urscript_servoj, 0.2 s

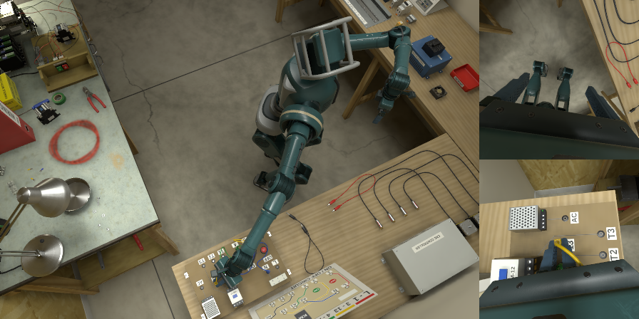R joints -10 105 -102 39 3 39 -145, -63 -911 74, -32 -46 -83, -82 57 1, 11. L joints 111 13 -79 98 -67 102 -90, 352 -14 249, 0 0 -100, 0 -100 0, 110. Torso joints 319. Base. Camera 37 -969 1532, -13 37 -92, 94 34 1
servoj([-0.1721, 1.8363, -1.7830, 0.6762, 0.0469, 0.6759, -2.5321]) # right
rq_move(230) # right
servoj([1.9347, 0.2204, -1.3712, 1.7174, -1.1691, 1.7805, -1.5649]) # left
rq_move(0) # left
set_torso([0.319])
set_base([0.000, 0.000, 0.0000])

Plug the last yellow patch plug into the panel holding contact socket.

servoj([-0.1684, 1.8273, -1.7881, 0.6652, 0.0489, 0.6759, -2.5327]) # right
rq_move(255) # right
set_base([0.000, 0.000, 0.0001])
